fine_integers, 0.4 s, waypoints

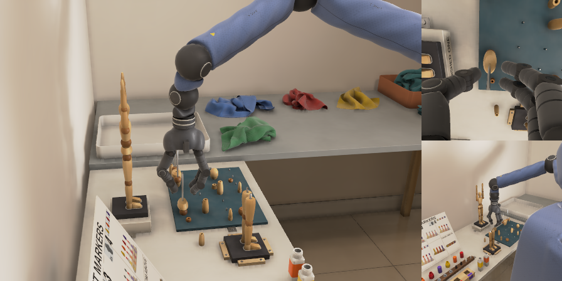R 835 -75 85, 0 0 -100, -90 -43 0, 31, tips 0 -29 176, 15 25 178, -15 24 178. Camera 471 1027 709, 23 -89 -39, -97 -26 2
83515,-7544,8515,-26580,16732,7,3076,0,-2881,17635,1517,2476,17767,-1517,2415,17780

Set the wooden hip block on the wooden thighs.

84181,-7894,6686,-26496,16804,-41,2629,0,-2656,17618,1517,2549,17811,-1517,2505,17777
